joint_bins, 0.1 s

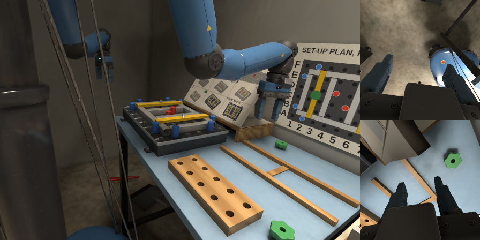R joints 25 17 88 0 -105 -65, 494 -403 129, -1 1 -100, 64 -76 -1, 51. L joints 35 13 94 0 -107 -35, 433 464 132, 0 0 -100, 0 -100 0, 94. Torso joints 832. Base. Camera -244 -519 331, 78 52 -34, 58 -81 9

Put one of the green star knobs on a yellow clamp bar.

132 139 103 128 143 109 138 128 128 128 128 128 128 255 128 128 128 128
